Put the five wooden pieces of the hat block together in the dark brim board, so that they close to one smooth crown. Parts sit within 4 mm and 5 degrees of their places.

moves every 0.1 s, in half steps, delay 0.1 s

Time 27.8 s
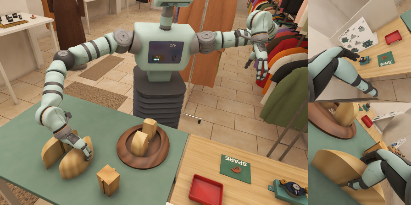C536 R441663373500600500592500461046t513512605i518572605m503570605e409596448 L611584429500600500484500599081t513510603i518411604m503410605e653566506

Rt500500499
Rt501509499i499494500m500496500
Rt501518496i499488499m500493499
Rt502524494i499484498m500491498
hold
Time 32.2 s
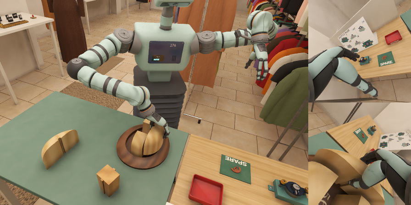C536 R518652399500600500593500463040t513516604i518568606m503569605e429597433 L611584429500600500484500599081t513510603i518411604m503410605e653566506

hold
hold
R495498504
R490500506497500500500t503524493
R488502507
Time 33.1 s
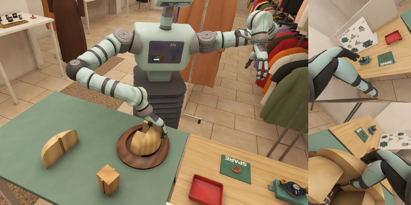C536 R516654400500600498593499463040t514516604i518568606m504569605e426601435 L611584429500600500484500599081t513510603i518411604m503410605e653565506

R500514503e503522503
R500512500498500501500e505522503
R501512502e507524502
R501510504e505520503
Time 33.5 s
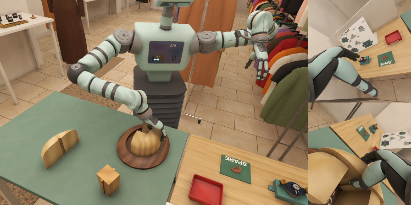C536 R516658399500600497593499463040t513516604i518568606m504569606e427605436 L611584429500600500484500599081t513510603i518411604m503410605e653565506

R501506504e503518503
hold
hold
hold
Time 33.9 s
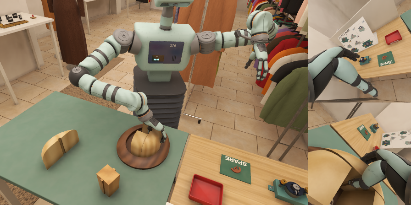C536 R516660400499600497593499463040t513516604i518568606m504569606e427609436 L611584429500600500484500599081t513510603i518411604m503410605e653566506

hold
R500498503t501512498i499492499m500495499
Rt499500500i500499500m500499500e503510503
Rt500499500i500501500m500501500
R498492501t500499500i500502500m500502500
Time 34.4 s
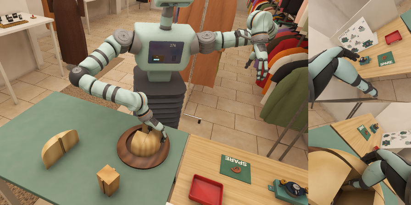C536 R516660400499600497593499463040t513515604i518568606m503569606e427610437 L611584429500600500484500599081t513510603i518411604m503410605e653566506

R498474501t500499500i500503500m500503500e500498500
R498450501t500498500i500503500m500503500
R496430501t500489500i500508500m500508500
R484424500t500482499i500512500m500512500
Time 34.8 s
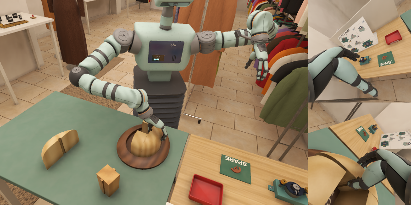C536 R516655400499600497593500463046t513512605i518571606m503572606e427608437 L611584429500600500484500599081t513510603i518411604m503410605e653565506

R452444496t499477498i499512500m500516500
R417470491502502499500t499486499i499508500m500511500
R397488489t500495499i500504499m500504499
R392496489t500501500
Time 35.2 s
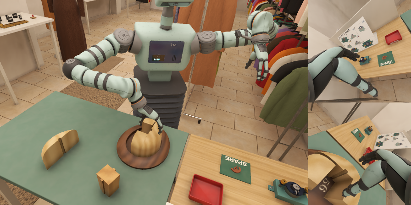C536 R509643399499600497593499463079t513493604i518584606m503585606e419601440 L612585429500600500484500599081t513510603i518411604m503410605e653565506

R392500489501502502500
R393500487501504502500i500503499
R393500487
R393500487501502502500
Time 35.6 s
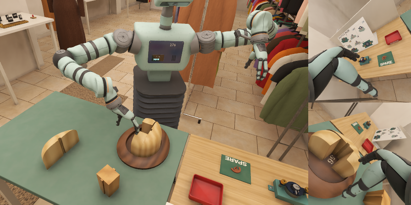C536 R482643395500600498592499461080t513492604i518583606m503587605e406597452 L611584429500600500484500599081t513510603i518411604m503410605e653565506

R393498487503502500500
R393498487502502499500
R393500490500502500500
R394500489500502503500
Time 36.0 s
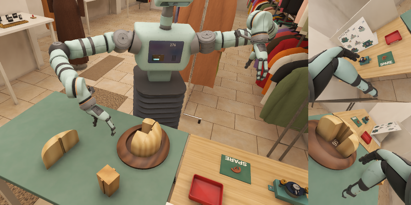C536 R458643392501600499592499460080t513492604i518584606m503587605e399592462 L611584429500600500484500599081t513510603i518411604m503410605e653565506

R393500487501504502500
R394500489
R394500489
R396500488500502503500
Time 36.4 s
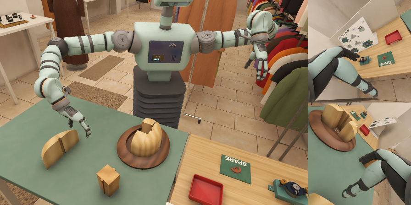C536 R434644389501600500591499458080t513492604i518585606m503587605e396590467 L611584429500600500484500599081t513510603i518411604m503410605e653565506

R409504490
R424508493501502502500
R453510497
R480510498
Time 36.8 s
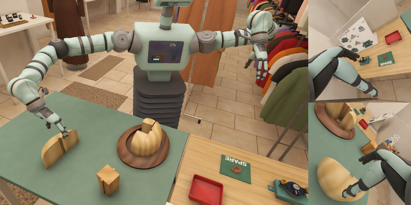C536 R415645386501600500590499457080t513492604i518585606m503587605e397591465 L611584429500600500484500599081t513510603i518411604m503410605e653565506

R494506499
hold
hold
hold
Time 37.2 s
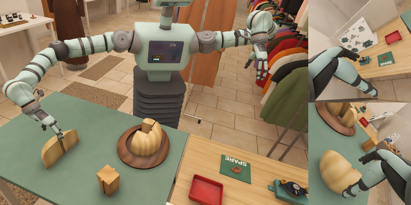C536 R410647386500600500590500456080t513492604i518585606m503587605e397592464 L611584429500600500484500599081t513510603i518411604m503410605e653565506

hold
hold
R504496502
hold
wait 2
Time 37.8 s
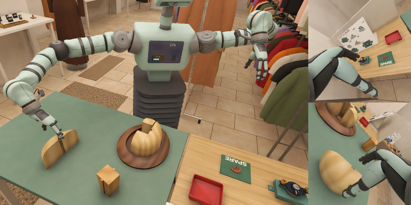C536 R411647386500600500590500456080t513492604i518585606m503587605e397592464 L611584429500600500484500599081t513510603i518411604m503410605e653565506

R501520502t500508501i500497500m500494500
R501544502i500497500
R501554502i500498499
R500556503498500501500t500505500i500501499m500494500
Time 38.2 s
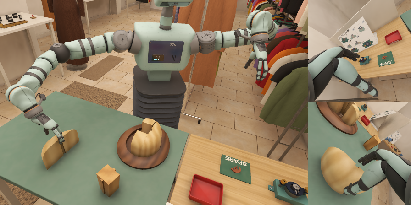C536 R411654385500600500590500456070t513498604i518580607m503582605e398595463 L611584429500600500484500599081t513510603i518411604m503410605e653565506

R500546503t500505500i500503498m500495500
R503530503t500505500i500505498m500495500
R503512503t500505500i500508498m500495500
R500500503t500505500m500495500
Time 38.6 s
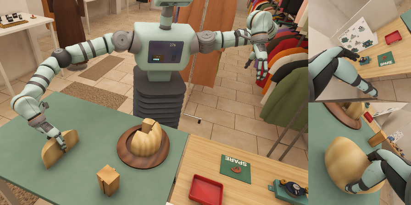C536 R411664386500600500590500456062t513504605i517580607m503576605e399601462 L611584429500600500484500599081t513510603i518411604m503410605e653565506

Rt500505500m500495500
Rt500504500m500495500
Rt500504500m500495500
Rt500504500m500495500
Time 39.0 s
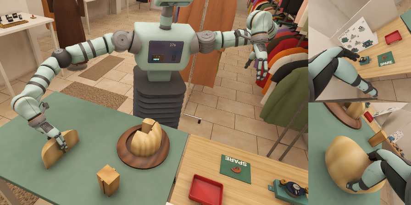C536 R411664386500600500590500456058t513508605i518587605m503571605e399601462 L611584429500600500484500599081t513510603i518411604m503410605e653565506

Rt500499500m500498500
Rt500508500i500495502m500498500
Rt501518498i500488503m500495499
Rt501526495i500484503m500492498
Rt501523495m500491498
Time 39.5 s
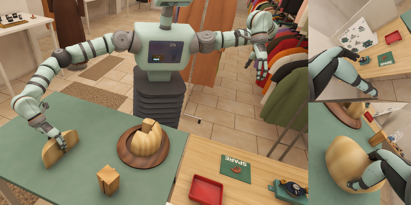C536 R410664386500600500590500456050t513512605i517580607m503569605e399601462 L611584429500600500484500599081t513510603i518411604m503410605e653565506

Rt501523495m500487498
Rt501522495i500497500m500484497
Rm500482497
hold
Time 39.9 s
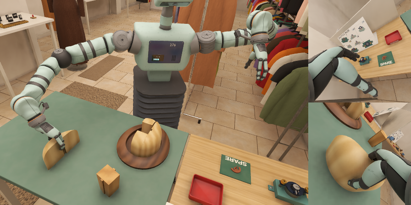C536 R411664385500600500590500456044t513514604i517571608m504571605e399601462 L611584429500600500484500599081t513510603i518411604m503410605e653565506

hold
hold
R503480503
R508464504
R534452513
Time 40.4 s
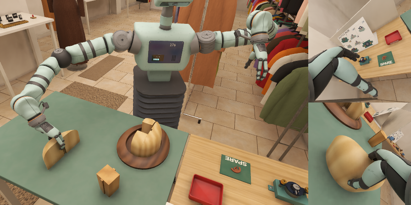C536 R411663386500600500590500456044t514514604i517571608m503571606e399600463 L611584429500600500484500599081t513510603i518411604m503410605e653565506

R566446526499498498500
R588450536499496498500
R600460542500496500500
R603466542
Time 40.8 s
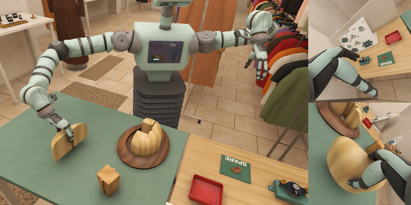C536 R423653390500600499591500458044t514514604i517571608m503571606e395592468 L611584429500600500484500599081t513510603i518411604m503410605e653565506

R603466539500498497500
R603466539500496497500t499522495m501483496
R603468539
R604468541499496498500
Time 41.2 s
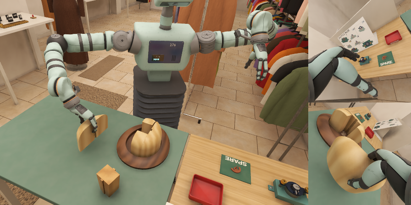C536 R446647399499600500591501460044t514515604i517571608m503571606e394587471 L611584429500600500484500599081t513510603i518411604m503410605e653565505

R604468541
R603470539502496499500
R600478536
R590504524
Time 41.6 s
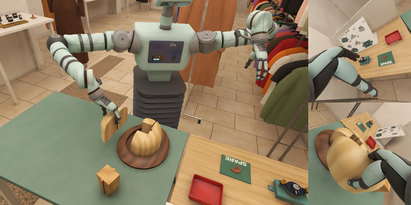C536 R465642406499600499592501461044t514515605i517571608m503571606e396587466 L611584429500600500484500599081t513510603i518411604m503410605e653565506

R579528510499498498500
R561540501
R541542497t498521495i501500500
R523532496
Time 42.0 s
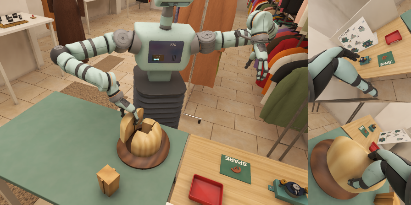C536 R486647410499600500593501463044t514515605i517571608m503571606e403597456 L611584429500600500484500599081t513510603i518411604m503410605e653565505

R513518500
hold
hold
R498496501
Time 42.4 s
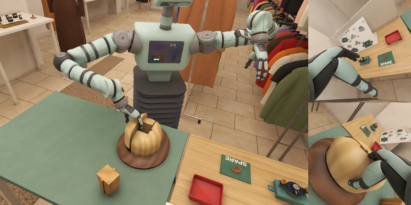C536 R490652409499600500593500463044t513515605i518571608m503571606e405601454 L611584429500600500484500599081t513510603i518411604m503410605e653565506

hold
hold
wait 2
R497494503
hold
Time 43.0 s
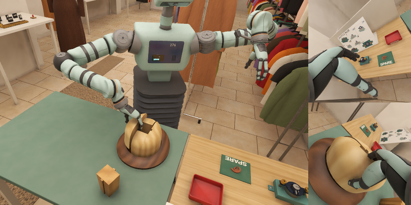C536 R490652409500600500593500463044t513515605i518571608m503571606e405601454 L611584429500600500484500599081t513510603i518411604m503410605e653565506

hold
hold
R506496501505500496500
R509500498508500494500
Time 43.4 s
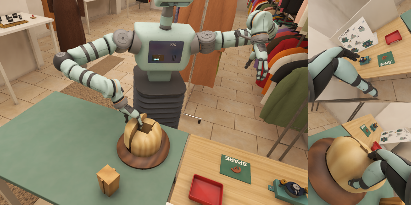C536 R489652409500600500593500463044t513515605i518571608m503571606e405601454 L611584429500600500484500599081t513510603i518411604m503410605e653565506

R509506498508500494500
R506512498506500495500
R503516500
R500518503e503506497
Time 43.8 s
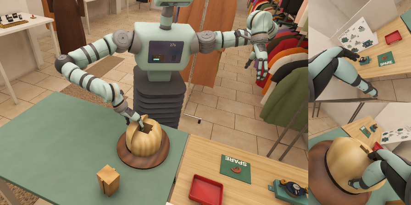C536 R491655408504600506593498463044t512515605i518571608m503571606e406604453 L611584429500600500484500599081t513510603i518411604m503410605e653565506

R498518504500500500500
R497516503
R497510503
R498504504
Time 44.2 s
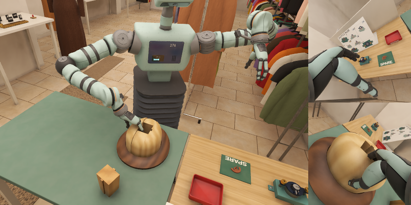C536 R491660408504600506593498463044t512515605i518571608m503571606e407606453 L611584429500600500484500599081t513510603i518411604m503410605e653566506

R500500503
Rt501521495
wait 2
Rt500511499m500491499
Rt499500500m500499500
R500496503t500499500i500501500m500501500
R500492503t500499500i500502500m500502500
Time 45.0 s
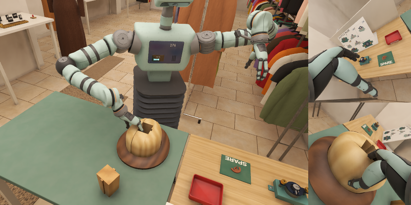C536 R491661409504600506593498463045t513514605i518572608m503572606e407606453 L611584429500600500484500599081t513510603i518411604m503410605e653566505

R498474501t500498500i500503500m500502500
R498452501t500498500i500503500m500502500
R500434503t500488500i500509499m500508500
R497428497t500481499i500511497m500512499
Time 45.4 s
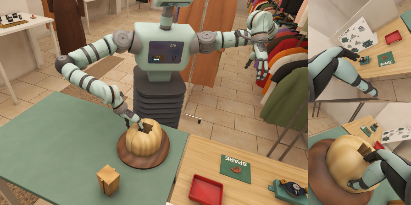C536 R491655408504600506593498463050t512512605i518575608m503575606e406604453 L611584429500600500484500599081t513510603i518411604m503410605e653566506

R490442466500504500500t500481498i500510497m500512499
R482462434498510501500i500508497
R475482414497512503500t500494499i500507498
R472496407497512503500i500506498
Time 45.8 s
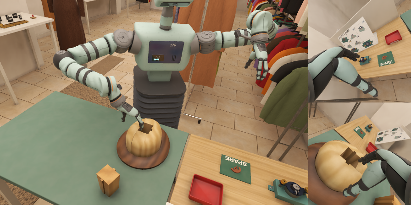C536 R489643401504600505591499460079t512493604i518583606m503587605e407598451 L611584429500600500484500599081t513510603i518411604m503410605e653566505

R472500404497512503500
R473500405496514501500i500503499
R473500405494514502500
R470502405495512504500
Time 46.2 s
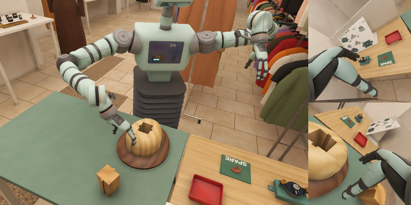C536 R483643379503600504587499451080t512490603i518586605m503588605e414599444 L611584429500600500484500599081t513510603i518411604m503410605e653566506

R470502405495512504500
R474502407495514504500
R476506416495512504500i500499500
R479510431495510504500
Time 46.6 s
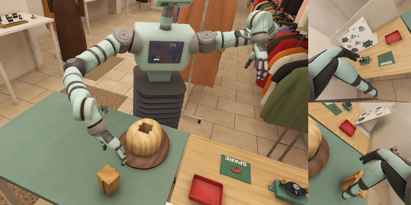C536 R477644358502600502582500443080t512490603i518589604m503588605e426600435 L611584429500600500484500599081t513510603i518411604m503410605e653566506

R487512459
R494512484
R497508497
R497502503498502501500
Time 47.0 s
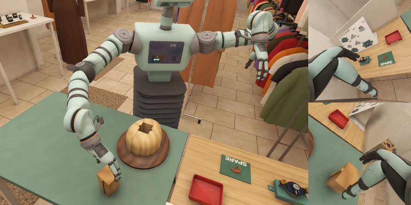C536 R474647347500600501580500440080t512490603i518588604m503588605e436600430 L611584429500600500484500599081t513510603i518411604m503410605e653565506

hold
hold
R498512501t500507501i500494501m501497500
R498526501t500509501i500492501m501495500
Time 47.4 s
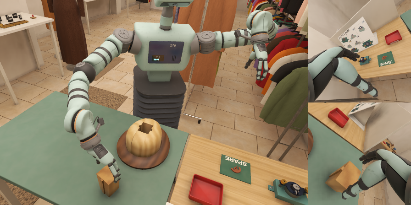C536 R474647347500600500579500439080t512490603i518588604m503588605e436600430 L611584429500600500484500599081t513510603i518411604m503410605e653565506

R500528503i500492501m500495500
R500524503t500506500i500494500m500495500
R498512504t500505500i500495500m500495500
Rt500505500i500495500m500495500
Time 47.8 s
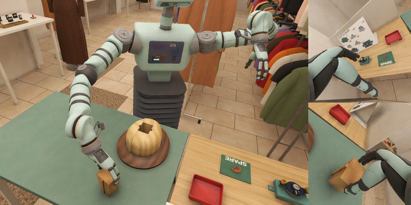C536 R474653347500600500579500439070t512499604i518580605m503583605e438603430 L611584429500600500484500599081t513510603i518411604m503410605e653566506

R500496503t500506500i500495500m500495500
Rt500501500i500499500m500495500
Rm500495500
Rm500499500
